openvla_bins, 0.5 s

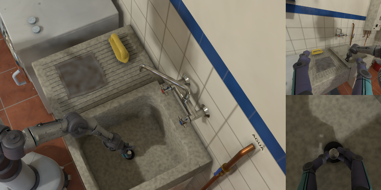R -67 275 1745, 38 43 82, -6 90 -44, 12, tips 0 -12 96, 8 12 97, -8 11 97. L -631 -154 1387, 99 4 11, 0 93 -36, 83, tips 0 50 96, 8 -49 97, -8 -49 97. Camera 1738, 5 -42 -91

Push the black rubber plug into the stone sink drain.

127 131 135 128 128 128 42 128 115 134 128 139 132 128 138 132 128 128 128 128 128 128 255 128 128 128 128 128 128 128 128 128
